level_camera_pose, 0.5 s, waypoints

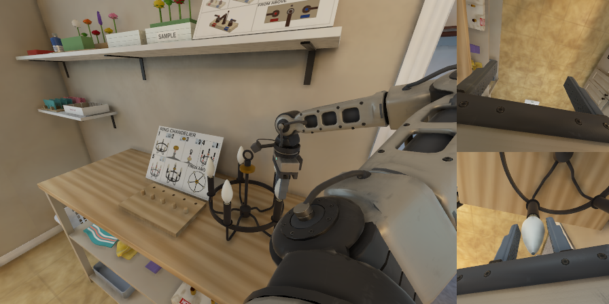R 160 332 463, 0 100 0, 5 0 100, 43. L -347 59 17, 0 100 0, -47 0 -88, 110. Base. Head -62 24. Camera 1387, 0 41 91, 100 0 0
R540583366500600500505500600043 L413515254500600500453500412110 B500500500 E500500

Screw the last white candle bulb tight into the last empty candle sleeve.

R540583366499600500447500585030
